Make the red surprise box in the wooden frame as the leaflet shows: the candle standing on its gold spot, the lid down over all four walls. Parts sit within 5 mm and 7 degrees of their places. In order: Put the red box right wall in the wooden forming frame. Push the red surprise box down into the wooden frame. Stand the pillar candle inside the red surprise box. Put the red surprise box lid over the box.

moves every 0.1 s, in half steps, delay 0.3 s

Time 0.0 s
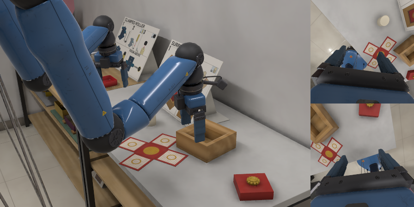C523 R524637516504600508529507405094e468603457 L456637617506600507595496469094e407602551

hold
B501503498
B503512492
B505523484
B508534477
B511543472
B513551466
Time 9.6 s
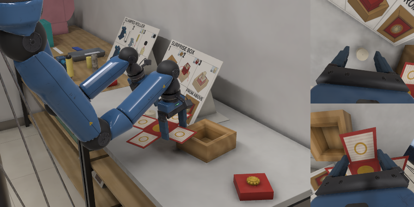C523 R515665572507600506432509427086e454636521 L490667640530592523571495430075e404647601

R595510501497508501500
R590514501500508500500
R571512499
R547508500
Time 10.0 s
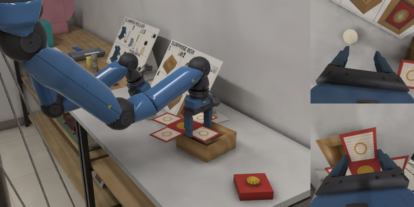C523 R536665571499600500426500433086e471623527 L488670636527593525567500426075e402647599

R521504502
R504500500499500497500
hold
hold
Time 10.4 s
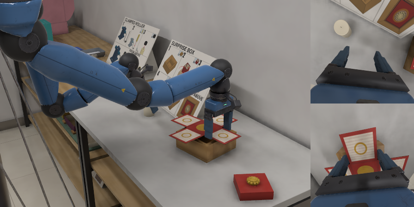C523 R551668571499600500423499436086e484609530 L488670636527593525567501426075e402647599

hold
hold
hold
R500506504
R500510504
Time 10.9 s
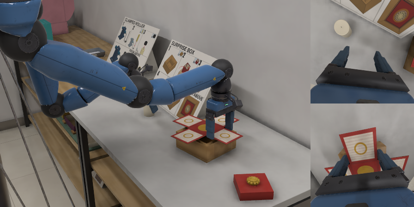C523 R552668571500600500423500436086e484609530 L488670636527593525567500426075e402647599

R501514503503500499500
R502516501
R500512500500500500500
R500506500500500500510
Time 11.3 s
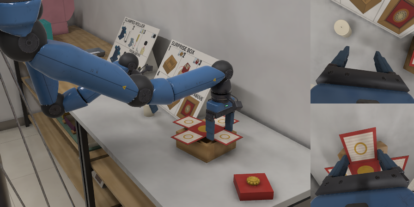C523 R552670572500600500423500436086e484609531 L488670636527593525567500426075e402647599

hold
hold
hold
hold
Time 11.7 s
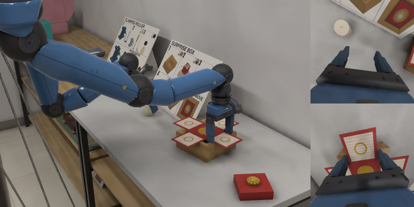C523 R552672572500600501423500436086e484609531 L488670636527593525567500426075e402647599

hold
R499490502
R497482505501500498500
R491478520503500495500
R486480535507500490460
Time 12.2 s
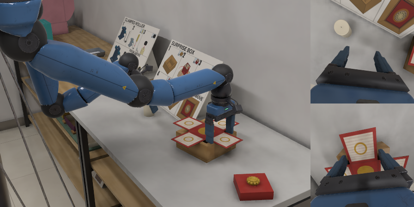C523 R552672572500600501423500436094e484609531 L488670636527593525567500426075e402647599

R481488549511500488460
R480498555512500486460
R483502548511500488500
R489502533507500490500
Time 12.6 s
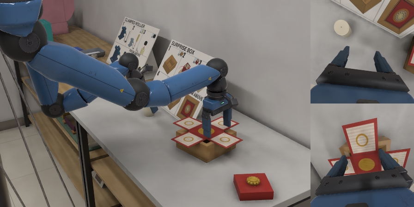C523 R550668578505600505423507436094e481612531 L488670636527593525567500426075e402647599

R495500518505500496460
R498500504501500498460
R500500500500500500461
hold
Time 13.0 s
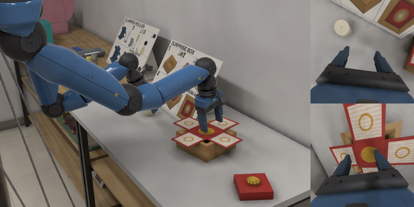C523 R547668587513598511425518437055e475616533 L488670636527593525567500426075e402647600

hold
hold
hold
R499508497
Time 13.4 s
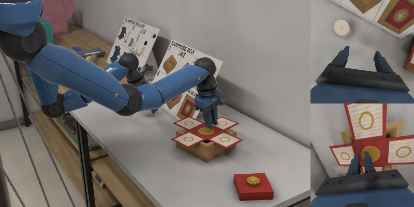C523 R547668587513598511424518437016e475616533 L488670636527593525567500426075e402647599

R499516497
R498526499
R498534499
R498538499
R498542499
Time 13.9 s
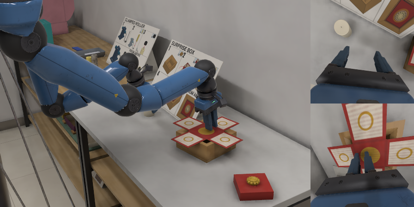C523 R547671587513598512425518437016e475617533 L488670636527593525567500426075e402647599

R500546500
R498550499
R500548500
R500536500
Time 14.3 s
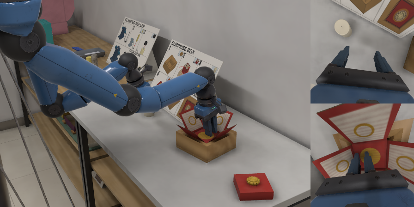C523 R547677587514598511425518437016e475617533 L488670636527593525567500426075e402647599

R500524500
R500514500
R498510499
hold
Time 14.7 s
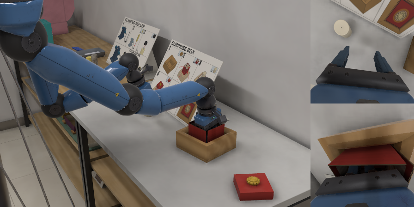C523 R547686587513599511424517437017e475616533 L488671636527593525567500426075e402647599

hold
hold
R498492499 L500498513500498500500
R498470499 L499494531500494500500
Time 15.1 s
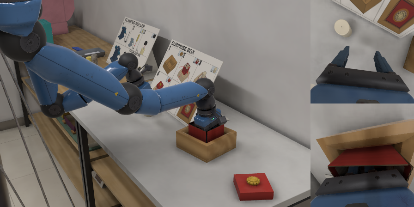C523 R547686587514598511425518437016e476616533 L488670636527593525567500426075e402647599

R502434501 L497492553498488499500
R502408501 L495490568498482499500
R502398496 L494494574501480498500
R505402487502498496540 L494500571503480499500
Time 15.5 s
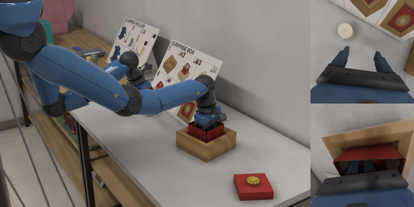C523 R547682587513598511425517437016e475617533 L488670641527593526569500428075e403647600

R514420465504492488540 L496506554502486501500
R524446443506488480540 L496510532500492500500
R530470423504484475540 L500506513
R534488411502482471532 L499500502
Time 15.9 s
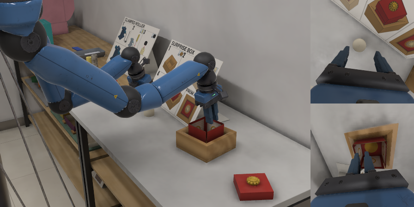C523 R548661585516598513426521436016e475618532 L487669657523593529579500439075e408646605

R536504403497482476500
R534514403492482482500
R534520403486482488500
R531524403484484492500
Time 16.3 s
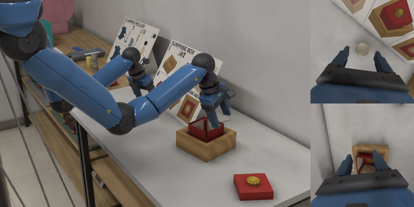C523 R554655568532593518440535428064e470626522 L487670659523593529580499440075e409646606

R530528402480484494500
R529530404476486494500
R527532408471488496500
R526532414468488496500
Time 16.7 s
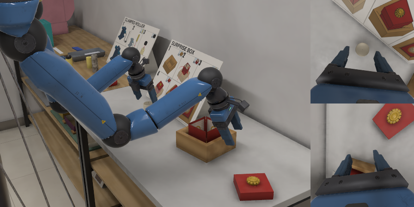C523 R562660546538592514453532418064e469631512 L487670659523593530580499440075e409646606

R524534417467490498500
R523536424469492499500
R518530441478494499500
R511524463488496501500
